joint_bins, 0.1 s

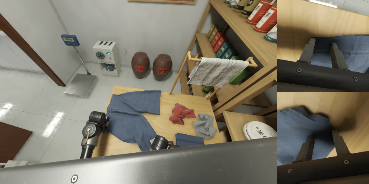R joints -19 15 -40 116 -11 -92 123, 191 -123 815, 0 0 -100, -93 -36 0, 41. L joints -6 -1 -5 102 -12 -96 90, 372 210 815, 1 0 -100, 96 -28 1, 35. Torso joints 915. Base. Head -6 54. Camera 121 -7 1601, 58 -6 -81, -10 -100 0

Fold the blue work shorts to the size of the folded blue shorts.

128 128 128 128 128 128 128 96 128 128 128 128 128 128 128 80 128 128 128 128 128 128
